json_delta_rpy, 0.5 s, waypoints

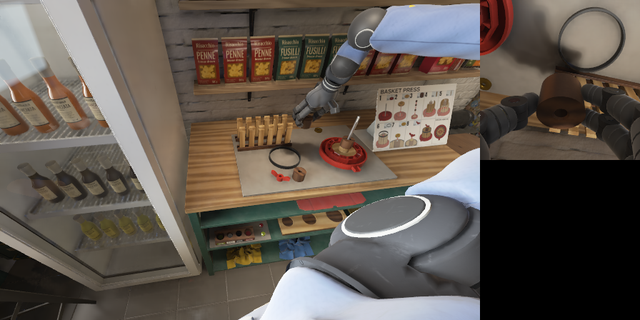R 539 -679 217, 37 -11 -92, 29 96 0, 43, tips 0 -34 176, 15 32 178, -15 32 178. Base. Camera 120 -56 639, 60 -41 -68, -57 -82 0

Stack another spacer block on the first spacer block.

{"arm": {"position": {"x": -100.4, "y": -169.7, "z": 55.9}, "rotation": {"roll": -0.3, "pitch": 0.6, "yaw": -33.1}, "grip": 0.19, "thumb": {"thumb_x": 0.0, "thumb_y": 10.5, "thumb_z": -2.7}, "index": {"index_x": 0.0, "index_y": -7.3, "index_z": -1.9}, "middle": {"middle_x": 0.0, "middle_y": -8.0, "middle_z": -1.6}}}
